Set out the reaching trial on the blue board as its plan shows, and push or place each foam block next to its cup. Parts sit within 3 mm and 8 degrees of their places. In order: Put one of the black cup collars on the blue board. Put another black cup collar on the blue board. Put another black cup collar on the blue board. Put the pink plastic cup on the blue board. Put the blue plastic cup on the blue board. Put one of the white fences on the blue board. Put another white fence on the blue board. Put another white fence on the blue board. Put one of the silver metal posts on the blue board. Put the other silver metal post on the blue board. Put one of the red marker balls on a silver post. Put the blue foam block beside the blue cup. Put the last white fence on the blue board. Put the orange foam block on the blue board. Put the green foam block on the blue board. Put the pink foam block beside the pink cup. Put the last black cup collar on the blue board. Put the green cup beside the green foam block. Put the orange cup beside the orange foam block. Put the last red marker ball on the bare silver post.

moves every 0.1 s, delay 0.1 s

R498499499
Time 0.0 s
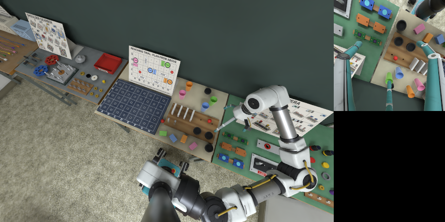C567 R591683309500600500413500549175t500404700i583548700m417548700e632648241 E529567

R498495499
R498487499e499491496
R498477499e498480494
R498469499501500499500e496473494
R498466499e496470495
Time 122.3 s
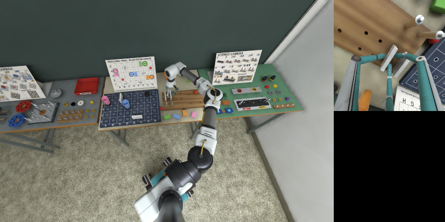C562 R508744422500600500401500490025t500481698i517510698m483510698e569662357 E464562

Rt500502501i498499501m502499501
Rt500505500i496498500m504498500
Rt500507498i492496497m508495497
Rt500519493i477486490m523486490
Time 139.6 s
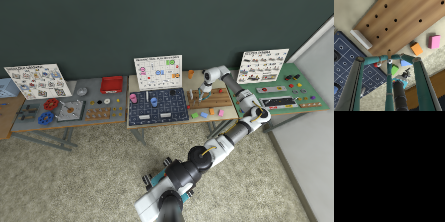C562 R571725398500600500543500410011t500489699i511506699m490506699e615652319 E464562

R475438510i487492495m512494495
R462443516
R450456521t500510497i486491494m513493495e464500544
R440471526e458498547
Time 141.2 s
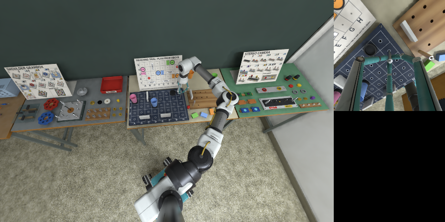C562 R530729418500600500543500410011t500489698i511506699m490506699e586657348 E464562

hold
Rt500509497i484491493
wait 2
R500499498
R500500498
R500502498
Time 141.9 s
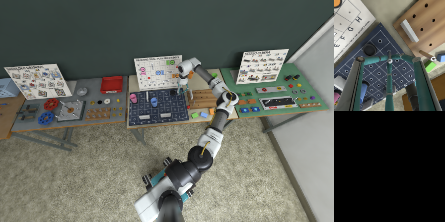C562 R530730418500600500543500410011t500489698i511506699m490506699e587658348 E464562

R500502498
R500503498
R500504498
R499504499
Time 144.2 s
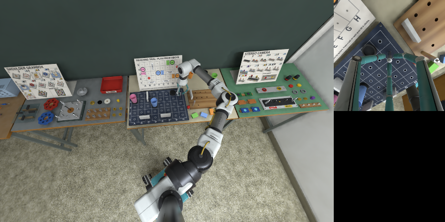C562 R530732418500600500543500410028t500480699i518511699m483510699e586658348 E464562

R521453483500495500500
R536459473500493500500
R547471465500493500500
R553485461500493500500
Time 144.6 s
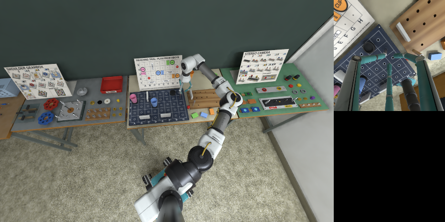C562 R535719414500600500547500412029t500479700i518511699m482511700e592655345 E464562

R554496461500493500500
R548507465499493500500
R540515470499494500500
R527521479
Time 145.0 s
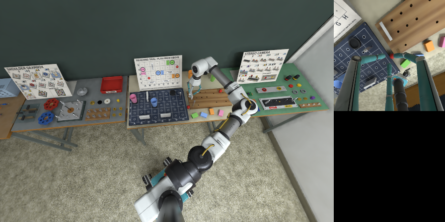C562 R552717402499600501554501416029t500479700i518511699m482511700e606653331 E464562

R517523486499497499500
R507520492
R503515496
R501509498500499500500
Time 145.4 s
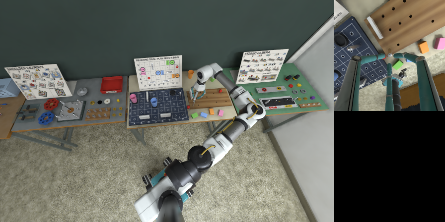C562 R559724397500600500557500418030t500479700i519511699m482511700e611652325 E464562

hold
hold
hold
R499498498
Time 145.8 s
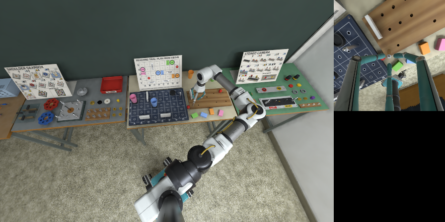C562 R559726397500600500558500419030t500479700i519511699m482511700e612652325 E464562

hold
R499500498
R499503498
R499508498
R499514499
R499518499
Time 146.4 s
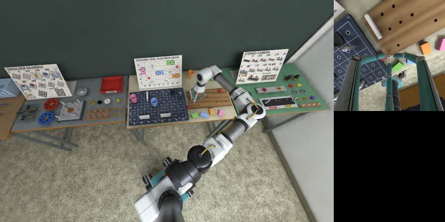C562 R559728397500600500558500419030t500479700i519511699m482511700e612652325 E464562

R499519499
R500516498
R499511498
R500507498
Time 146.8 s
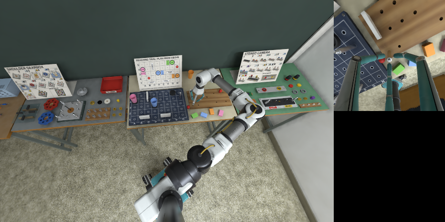C562 R559734397500600500558500419030t500479700i519511699m482511700e611653325 E464562

hold
hold
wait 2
Rt500505500i496498500m505497500
R499498499
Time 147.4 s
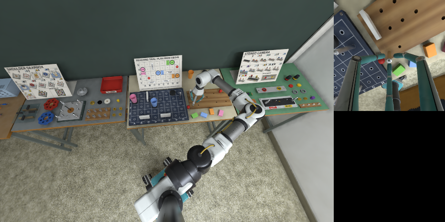C562 R559736397500600500558500419030t500479700i519511699m482511700e611653325 E464562

Rt500505500m505497500
Rt500505500i496498500m505497499
Rt500505500m505497500
Rt500505500i497498500m505497500
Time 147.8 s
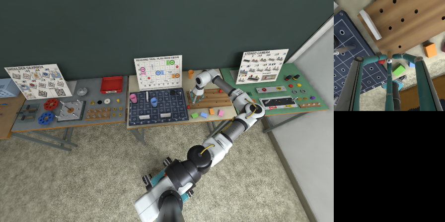C562 R559736397500600500558500419017t500486700i514508699m488507700e611653325 E464562

Rt500501500i500499500m501499500
Rt500505498i494496498m506496497
Rt500510496i488493495m512493494
Rt500513495i484491494m516491493
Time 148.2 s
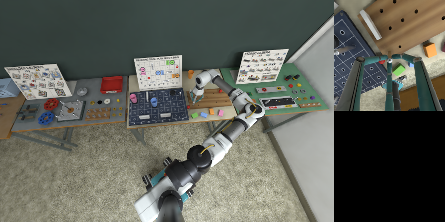C562 R559736397500600500558500419012t500488700i513507699m490506700e611653325 E464562

R500496498i484491494
R500493498t500511496m514491494
R500487498
R499481499
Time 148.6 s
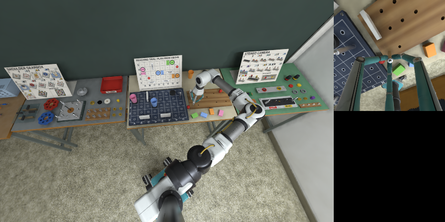C562 R559735397500600500558500419011t500489699i512507699m491505699e611653325 E464562

R496474498
R491466497500498500500
R477466495500497500500
R458474492500495500500
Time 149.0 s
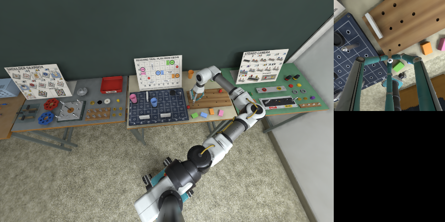C562 R557727397500600500559500419011t500489699i512507699m491505699e611652325 E464562

R442485490500495500500
R432494488500495500500
R429498488500494500500e470506533
R428500487500494500500m515492493e466505533
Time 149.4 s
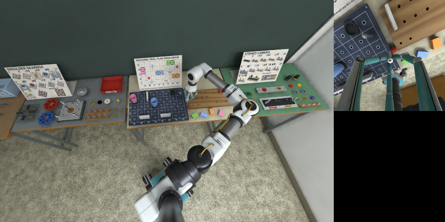C562 R540722394500600500563500422011t500489699i512507699m491505699e606654332 E464562

R428500487500494500500e463505533
R427500487500494500500e458504534
R427500486500494500500
R427499487500494501500
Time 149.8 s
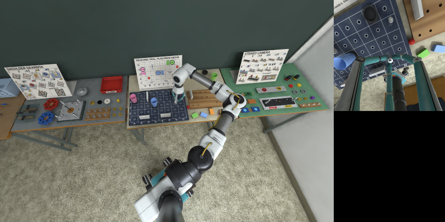C562 R517723391500600500568500427010t500489699i512507699m491506699e594655343 E464562

R428500487500494501500
R428500487500494501500
R428500487500494500500
R428500487501494500500
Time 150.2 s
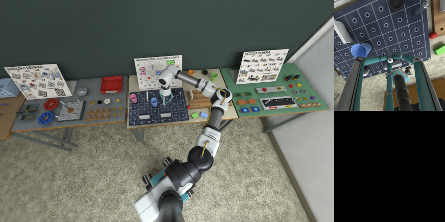C562 R494723387500600499573500432010t500489699i512507699m491506699e578657353 E464562

R428500487501494500500
R428500487501494501500e439501517
R429500487500494501500
R431500487500495501500
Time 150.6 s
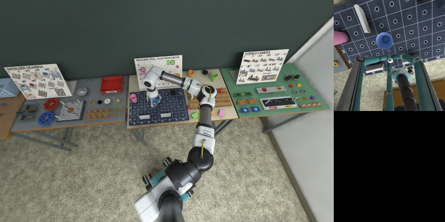C562 R471724383500600500577500437010t500489699i512507699m491506699e559658360 E464562

R436500488501495501500
R443502489501496500500i484490493m515493494
R454505491501496500500
R467511493
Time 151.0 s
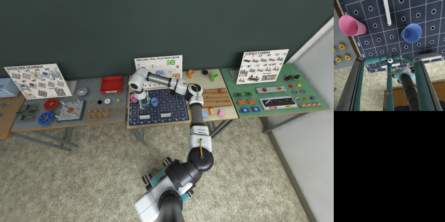C562 R451724380500600500581500441010t500489699i512507699m492506699e540658363 E464562

R480514495500498501500
R491514497
R497510498500499501500
hold
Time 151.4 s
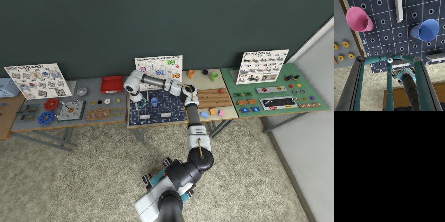C562 R445729379500600500582500443011t500489699i512507699m492506699e532660363 E464562

hold
hold
hold
R499499499i484491493m514492494
R499500499
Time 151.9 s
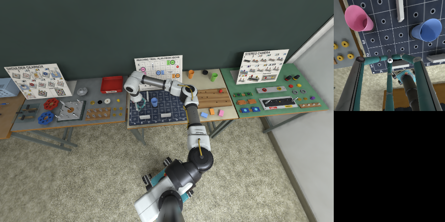C562 R445730379499600500582500443011t500489699i512507699m492506699e532661363 E464562

R499502500
R500503499
R500503499
R500504499
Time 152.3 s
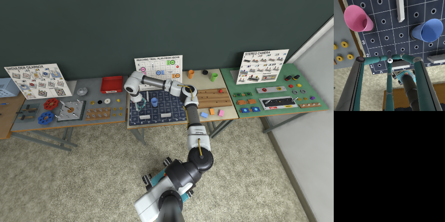C562 R444731379500600500582500443010t500489699i512507699m491506699e532661363 E464562

R499504498
R498505498
R498504498
R498504498
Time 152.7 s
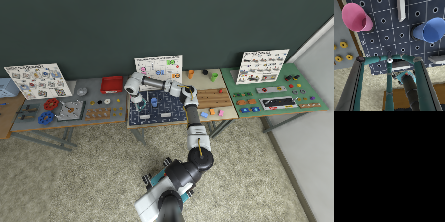C562 R444733379499600500582500443010t500489699i512507699m491506699e532662363 E464562

R498504498
R498504498
hold
hold
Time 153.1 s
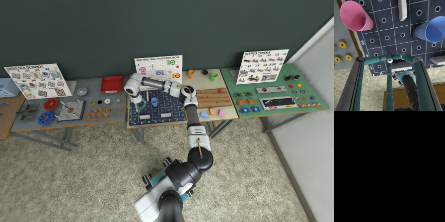C562 R444735379499600500582500443010t500489699i512507699m491506699e531663363 E464562

hold
Rt501507498i487494496m511494496
R500498499t500502499i496498499m504498499
Rt500499500i501500500m499500500
Rt500499500i501500500m499501500
Rt500499500i501501500m499501500
R500497498t500498500i502501500m498501500
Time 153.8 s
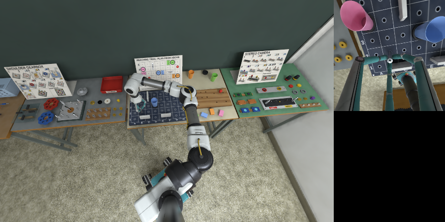C562 R444734379500600500582500443014t500487699i514508699m490507699e531663363 E464562

R500495498t500494500i505503500m494503500
R500491498t500488500i510505500m489506500
R501481499i507504500
R503471499500501500500i503502500
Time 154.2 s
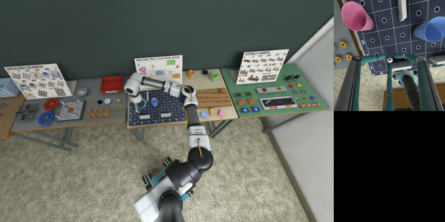C562 R444733379499600500582500443033t500477699i521512699m481511699e532662363 E464562

R512461500500503500500
R525457501500504500500m499500500
R542461504500505499500
R555469506500505499500
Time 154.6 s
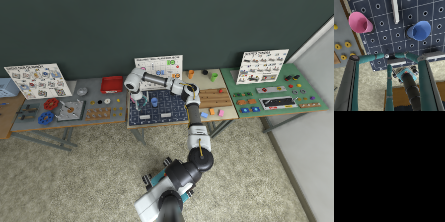C562 R448722380499600500581501441039t500475699i522513699m478513699e535658363 E464562

R564480507500505499500
R568489507500505500500
R570495507500506500500
R570498507500506500500
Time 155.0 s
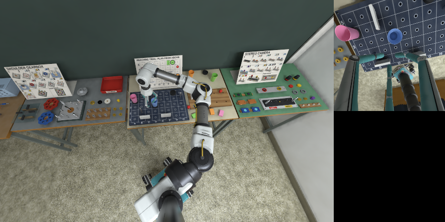C562 R468715382499600500577501436039t500475699i522513699m478513699e552655362 E464562

R570498508500506499500e561497481
R569498508500506499500
R569498507499506499500
R569499507499505499500
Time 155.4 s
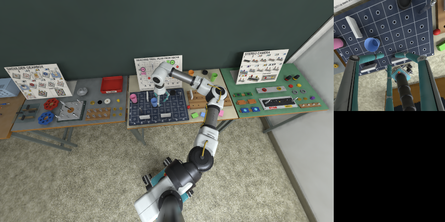C562 R490716386499600501573501431039t500475699i522513699m478513700e571655356 E464562

R570499507500505500500
R570500507500505500500
R570502507500506500500
R569506507500506499500
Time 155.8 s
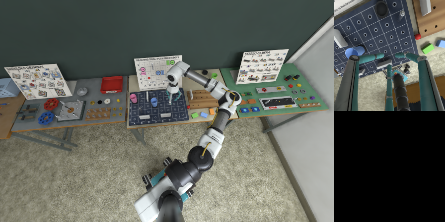C562 R513716388499600500568501427039t500475699i522513699m478513699e589655347 E464562

R568511508500506499500
R566517507500506499500
R560525506500505500500
R552532505500505500500
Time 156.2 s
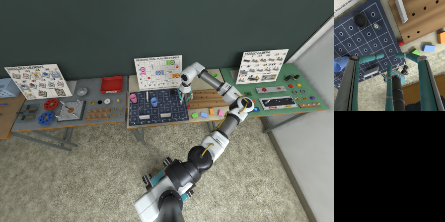C562 R534720391500600500563500423039t500475699i522513699m478513699e602654336 E464562

R539536504500504500500
R528538502500504499500
R516534501501503499500
R509530499501503499500
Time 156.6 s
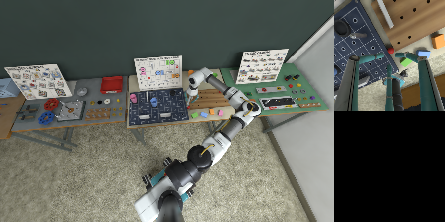C562 R547732393500600499560500420039t500475699i522513699m478513700e608654329 E464562

R503522499501502500500
R501515499
R500508499
hold
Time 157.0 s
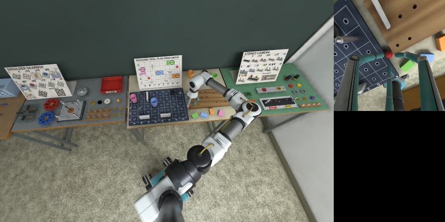C562 R548740393500600500558500418039t500475699i522513699m478513700e609654328 E464562

hold
hold
R499501498
R499505498
R499512499
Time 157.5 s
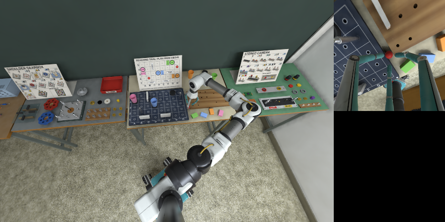C562 R548741393500600500558500418039t500475699i522513699m478513700e609654328 E464562

R499517499
R500519499
R500518498
R500514498
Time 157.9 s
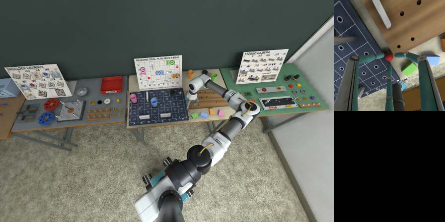C562 R548746393500600500558500419039t500475699i522513699m478513699e608655329 E464562

R499510498
hold
R499501499
hold
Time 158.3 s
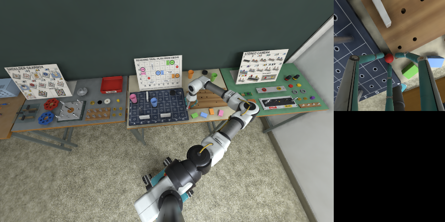C562 R548749393500600500558500419038t500475699i522513699m478513699e608655330 E464562

hold
Rt500504500i496497500m503498500
hold
Rt500504500
Rt500504500i496498500m503498500
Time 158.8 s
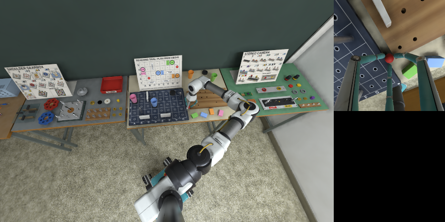C562 R548749393500600500558500419032t500478699i519511699m480512699e608655330 E464562

Rt500504500
Rt500504500i496498500m503498500
Rt500499500i501500500m503498500
Ri501500500
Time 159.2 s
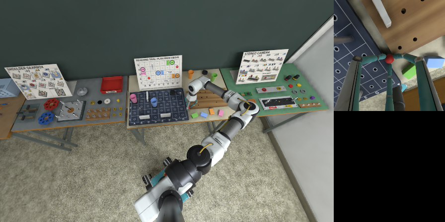C562 R548750393500600500558500419025t500482699i516510699m483511699e608655330 E464562

Rm503498500
Rt500502499i497498499
Rt500508498i490494497m508495497
Rt500512497i485491495m514492495
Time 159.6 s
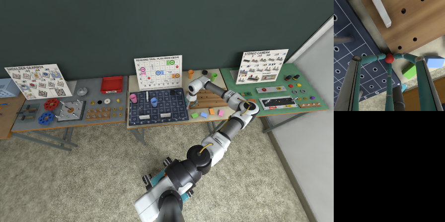C562 R548750393500600500558500419025t500481699i516509699m484509699e608655330 E464562

R500496499
R500492499t500508498i489494496m510494496
R499483499
R499473499
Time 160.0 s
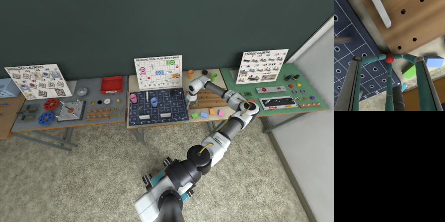C562 R548749393500600500558500419022t500483699i515509699m485509699e608655329 E464562

R497461502
R494450507
R487444516
R479444525
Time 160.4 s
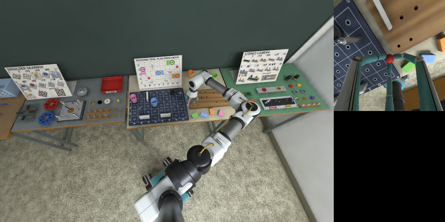C562 R547737395500600500558501419022t500483699i515509699m485509699e608654329 E464562

R472450534e469502533
R468459541e461499538
R468468542e457497538
R469475540e457499534
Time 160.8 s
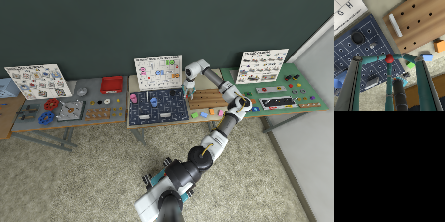C562 R539722406499600500558500418022t500483699i515509699m485509699e600655338 E464562

R474485533e464499527
R480498524
R488507514i488493495m512494496
R494510507
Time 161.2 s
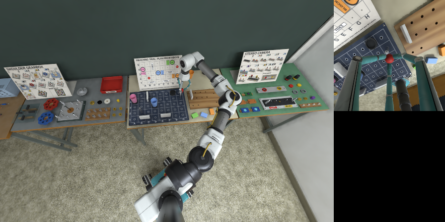C562 R531717416500600499558500419022t500483699i515509699m485509699e588653347 E464562

R498508501
hold
hold
hold
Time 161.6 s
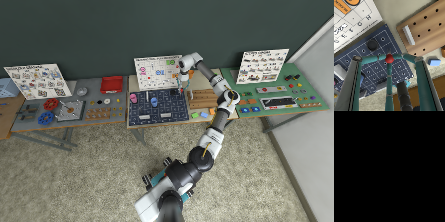C562 R530720417500600500558500419022t500482699i515509699m485509699e587654348 E464562

hold
R500499499
R499500499
R498501499
R498503499
R499503499
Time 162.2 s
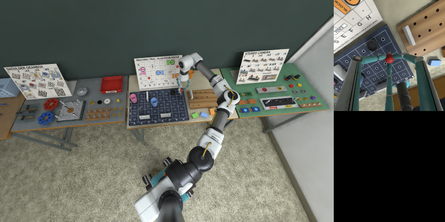C562 R530721418500600500558500419022t500482699i515509699m485509699e587654348 E464562

R500503499
R500503499
R500503498
R500503498
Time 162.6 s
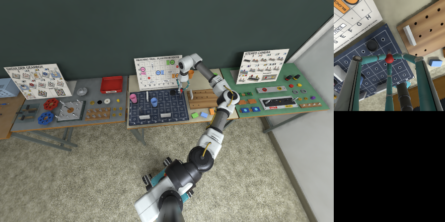C562 R530722418500600500558500419022t500482699i515509699m485509699e586655348 E464562

R500503498
R499503498
R499503498
R499504498
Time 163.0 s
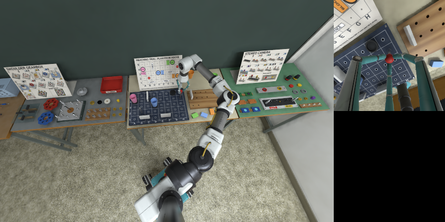C562 R530724418500600500558500419022t500482699i515509699m485509699e587655348 E464562

Rt500509497i488494496m512495496
Rt500510497i487492496m514494496
Rt500511497i485491495m515493495
Rt500512496i484490494m516492494
R501502499
hold
